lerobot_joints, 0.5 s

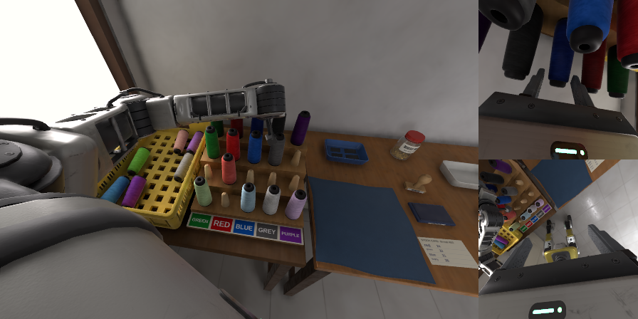R joints 151 14 -121 75 -32 99 -132, 396 -73 571, 0 0 -100, 0 -100 0, 110. L joints 59 43 -67 104 18 -94 -96, 563 278 245, 63 44 -64, -57 82 1, 52. Torso joints 474. Base. Head 34 48. Camera 106 44 585, 56 37 -74, 56 -83 0
{"right_j1.pos": 151.1, "right_j2.pos": 13.9, "right_j3.pos": -121.3, "right_j4.pos": 74.8, "right_j5.pos": -31.8, "right_j6.pos": 98.8, "right_j7.pos": -131.7, "right_grip.pos": 100, "left_j1.pos": 58.9, "left_j2.pos": 42.8, "left_j3.pos": -66.6, "left_j4.pos": 103.6, "left_j5.pos": 18.2, "left_j6.pos": -93.9, "left_j7.pos": -95.7, "left_grip.pos": 47, "t1.pos": 473.6, "forward.pos": 0.0, "left.pos": 0.0, "turn_left.pos": 0.0, "pan.pos": 34.0, "tilt.pos": 47.9}

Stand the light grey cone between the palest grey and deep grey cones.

{"right_j1.pos": 151.2, "right_j2.pos": 13.8, "right_j3.pos": -121.3, "right_j4.pos": 74.7, "right_j5.pos": -31.8, "right_j6.pos": 98.8, "right_j7.pos": -131.7, "right_grip.pos": 100, "left_j1.pos": 59.6, "left_j2.pos": 56.3, "left_j3.pos": -58.0, "left_j4.pos": 118.9, "left_j5.pos": 33.5, "left_j6.pos": -98.7, "left_j7.pos": -99.2, "left_grip.pos": 50, "t1.pos": 473.6, "forward.pos": -0.1, "left.pos": 0.0, "turn_left.pos": 0.0, "pan.pos": 33.9, "tilt.pos": 47.9}
